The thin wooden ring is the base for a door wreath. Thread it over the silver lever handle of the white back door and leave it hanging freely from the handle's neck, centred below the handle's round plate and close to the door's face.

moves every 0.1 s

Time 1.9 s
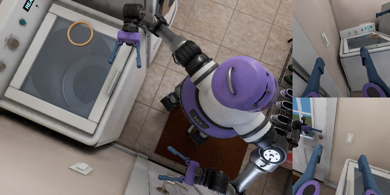C581 R481702313484507401402507516100e517769390 L519715220406511533533499594100e608775175

hold
R500498500 L500498500
R500491500e500491500 L500491500e500491500
R500483500e501483500 L500483500e501483500
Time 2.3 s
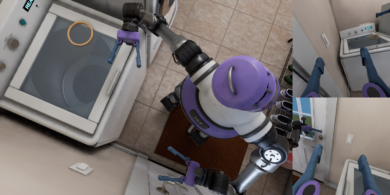C581 R481699313484507401402507516100e517768390 L519712219406511533533499594100e608773174

R500477500e499478500 L500477500e499478500
R500474500e496475501 L500474500e496475498
R500477500e498477501 L500476500e498477499
R500479500e500479500 L500479500e499479500
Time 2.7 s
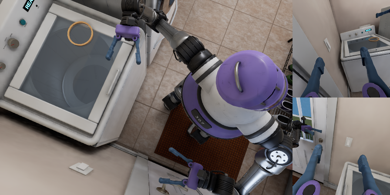C581 R481688313484507402402507516100e516757391 L519701220406511533533499594100e607762174

R500480500e501480500 L500481500e501481501
R500480500e501480500 L500480500e501480500
R500483500e503483499 L500483500e503482501
R500489500e505488498 L500489500e505487502
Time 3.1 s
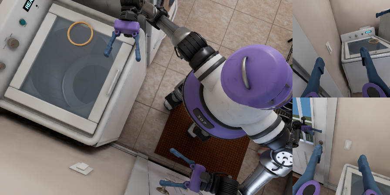C581 R481680313484507401402507516100e516748391 L519693220406511533533499594100e607754174

hold
hold
hold
hold
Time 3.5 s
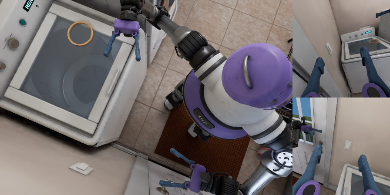C581 R481680313484507401402507516100e517747390 L519693220406511533533499594100e608753175

hold
R495505504501503500500
R488512509502506500500
R480520515503510499500
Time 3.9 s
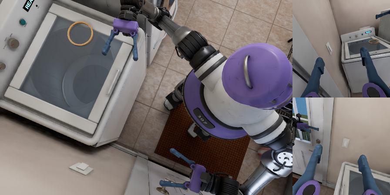C581 R478682315480508402402507521100e519749390 L519693219406511533533499594100e608752175

R473527521504513499497
R468532524505515499500
R466534525506517498494
R466535525506517497500
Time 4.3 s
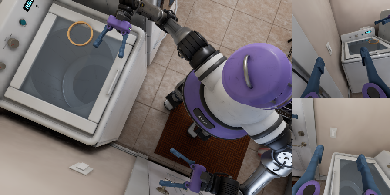C581 R463698326456517412411507545093e529754389 L519693220406511533533499594100e608752175

R467536525506517497493
R468537525506517497500
R468537525506517497489
R468538525507516496500
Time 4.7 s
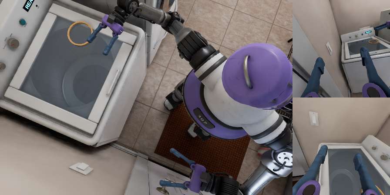C581 R448714337437527427426506566075e537757388 L519693220406511533533499594100e608752175

R470538525507516495481e512499504
R472540524507516494500
R473541523507516494482
R474541524506516494500
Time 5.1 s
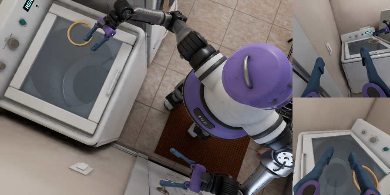C581 R437730347426538444441504581043e541757389 L519693220406511533533499594100e608753175

R475540526506516493491
R477540528506516492500
R478539529505516492497
R478537529504516492500
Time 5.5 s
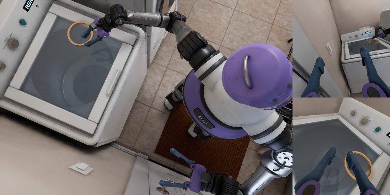C581 R426750361420552469465502594031e541758388 L519693220406511533533499594100e608753175

R479535529504516493500
R483530526504514494500
R487522520502510495500
R491514513501507496500
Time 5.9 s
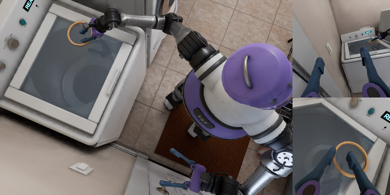C581 R418762371421560486483501599031e537759387 L519693220406511533533499594100e608753175

R495508507501504498500
R498503503
hold
hold
R499504496
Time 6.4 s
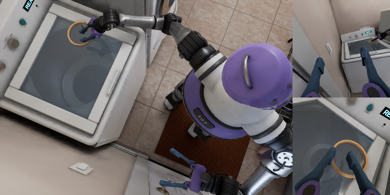C581 R418763372421561488485500599031e535759386 L519693220406511533533499594100e608753175

R496509492
R493514489
R492517489500501500500
R493518491
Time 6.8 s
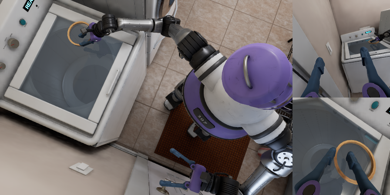C581 R415769368421561489486500599031e534761384 L519693220406511533533499594100e608753175

R495515495
R497510498
R498505499
R499506500500500499490
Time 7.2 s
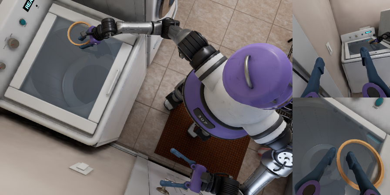C581 R414773367421560489486500599031e533762382 L519693219406511533533499594100e608752175

R499506500500500499469
hold
hold
hold
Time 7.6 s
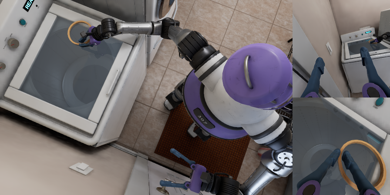C581 R413773366421560489486500599007e533762382 L519693219406511533533499594100e608753175

hold
hold
hold
R499500501
R500495501
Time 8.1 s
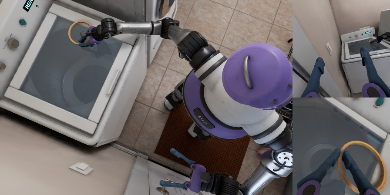C581 R413773367421561489486500599006e533762382 L519693219406511533533499594100e608753175

R501486501
R503477501
R506475501500499499500
R507478501
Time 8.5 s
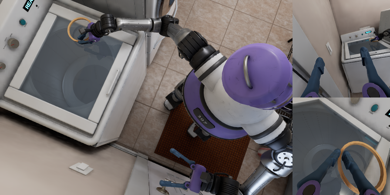C581 R415764367422561488485500599006e532760384 L519693219406511533533499594100e608752175

R506484501
R504491501
hold
hold
hold
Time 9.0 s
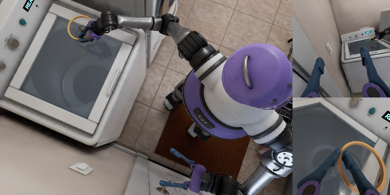C581 R417760367422562488485500599006e532758386 L519693220406511533533499594100e608753175

R504499493500497500500
R510498485501494501500
R516496476501489501500
R520495467501485502500
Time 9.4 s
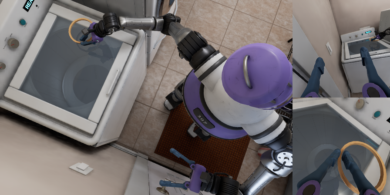C581 R421759361423561482476499597006e535759386 L519693220406511533533499594100e608753175

R524495462501483502500
R526495460501482502500
R526495459501482502500
R526496459502482502500
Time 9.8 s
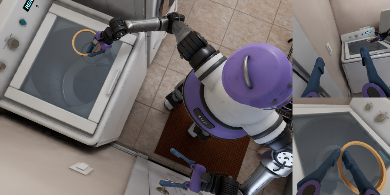C581 R432757344428559463452496588006e540758388 L519693220406511533533499594100e608753175

R527497459502481503500
R528498459501481503500
R528498460501482503500
R528499460501482503500
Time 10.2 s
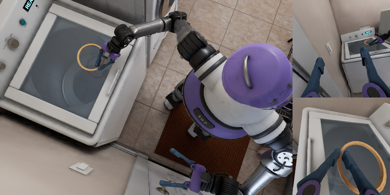C581 R444756326438557446430491571006e543757389 L519693220406511533533499594100e608753175

R528501460501482503500
R529502460501482503500
R530502460502482503500
R530503460502482504500
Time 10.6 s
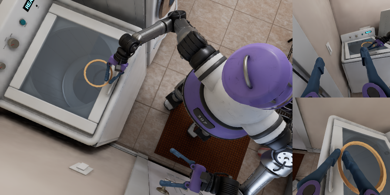C581 R457757308452556433414485549006e542756390 L519693220406511533533499594100e608753175

R530505460502482504500
R531507460501483505500
R531510461502483505500
R532512461502483506500
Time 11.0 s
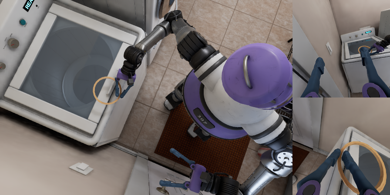C581 R471760290467555423406477524006e538757389 L519693220406511533533499594100e608753175

R532515462502484506500
R533518463502485507500
R533522465503486508500
R532524466503486508500
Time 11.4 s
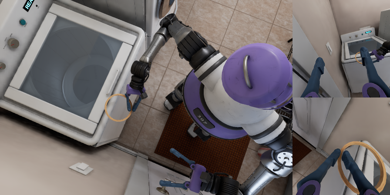C581 R485768273479555419406466501006e535760385 L519693220406511533533499594100e608752175

R532524467503486508500
R532523467503486509500
R531520468503485510500
R530517468502485510500
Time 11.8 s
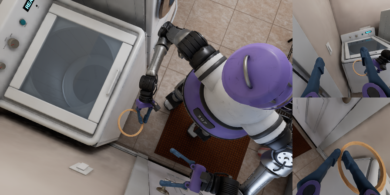C581 R499777258489557418414454480006e532766377 L519693220406511533533499594100e608752175

R529516469502485510500
R529513470502485510500
R528510471501484510500
R526508472500484510500
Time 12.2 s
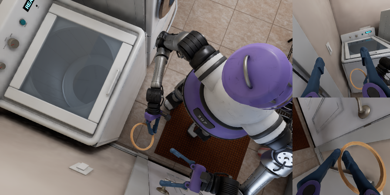C581 R512783245499558418429442460006e529771366 L519693220406511533533499594100e608752175

R525507473500485510500
R525505473500485510500
R524504473500484510500
R524503474500484510500
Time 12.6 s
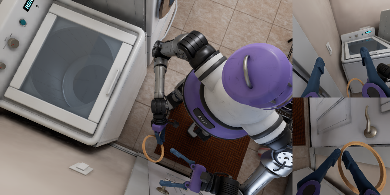C581 R523786233509558419451432445006e523773355 L519693220406511533533499594100e608752175

R523501475499485510500
R522499477498485509500
R518499481499487508500e492501477
R514499485499490506500
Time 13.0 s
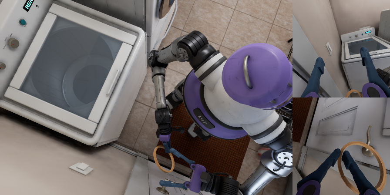C581 R533786222519559422474426438006e519774343 L519693219406511533533499594100e608752175

R509499490499493504500
R505499494499496502500
hold
hold
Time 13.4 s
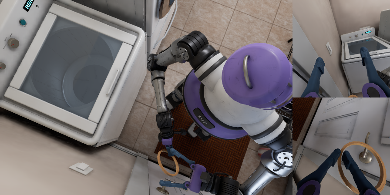C581 R536786219522559422481424437006e517774339 L519693219406511533533499594100e608752175

R500500500
R500500500500500501500
hold
R500500500500500500500
R501500499
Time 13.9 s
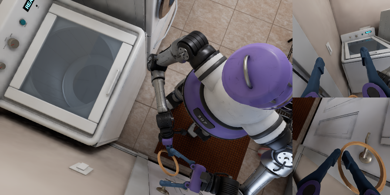C581 R536786219521559422482424437006e517774339 L519693219406511533533499594100e608752175

R505500495501498501500
R510500491503496503500
R517500484505493504500
R521500479507491506500
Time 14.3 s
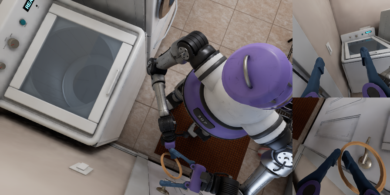C581 R540786215524563426488426433006e517774332 L519693220406511533533499594100e608752175

R521501477507491506500
R519502477506491506500
R515502480505492506500e503495465
R511503482505494505500
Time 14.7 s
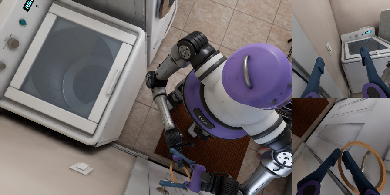C581 R548787205526572436505433426006e516772314 L519693219406511533533499594100e608753175

R507506484504496505500
R502507486503497505500
R497507489503498504500
R494508491503498504500
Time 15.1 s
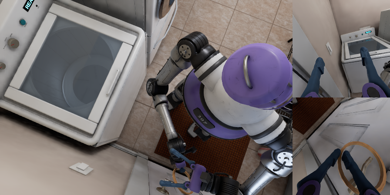C581 R550790199524578442513438423006e516770305 L519693219406511533533499594100e608752175

R490507493501498505500
R485505496500498506500
R482503500499498506500
R480502503499498506500
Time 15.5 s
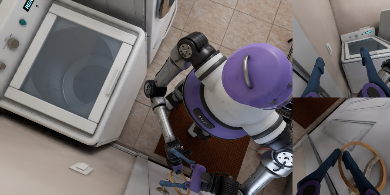C581 R544792197519580443521440423006e513768303 L519693219406511533533499594100e608753175

R480502504498497506500
R479502503498497507500
R479502501497496507500e491497508
R479503500496494507500e490497508
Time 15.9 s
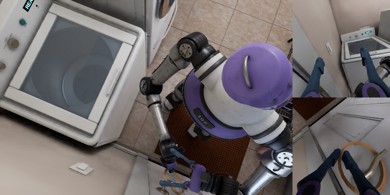C581 R534793198514580441531440426006e508766307 L519693219406511533533499594100e608752175

R478505498495492508500e488496508
R478506496494491508500
R480506493493490508500
R481507492493489508500
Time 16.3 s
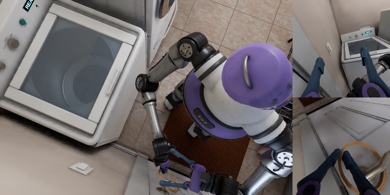C581 R525796196513576436548439437006e503764309 L519693219406511533533499594100e608753175

R483507490493489508500
R485507489493489508500
R487506489493489507500
R488505490494490506500
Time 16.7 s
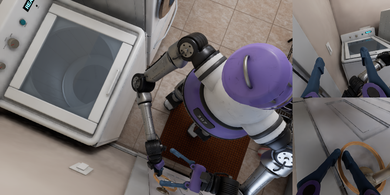C581 R518799192516571431565440453006e498760309 L519693219406511533533499594100e608753175

R490505491495492505500
R492505491495493504500
R495503494496495503500
R497502496498497502500
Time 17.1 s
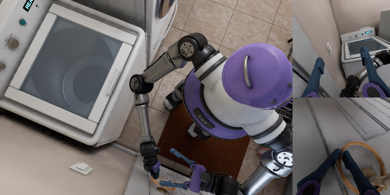C581 R515801188519567428573441465006e496758307 L519693219406511533533499594100e608752175

hold
R499501500500500500500
hold
hold
R500501500500500500521
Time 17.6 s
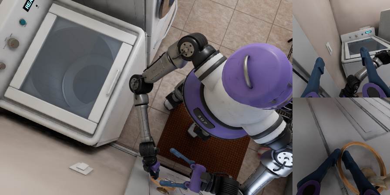C581 R514801187519566428574442466006e496758307 L519693220406511533533499594100e608753175

hold
hold
hold
R500499501
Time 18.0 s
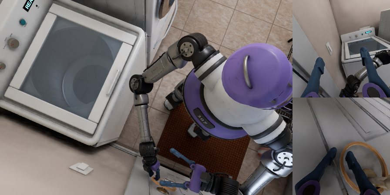C581 R514801188519566428574442466027e496758307 L519693220406511533533499594100e608753175

R501499503
R502498507
R505497514
R508495519500500500510
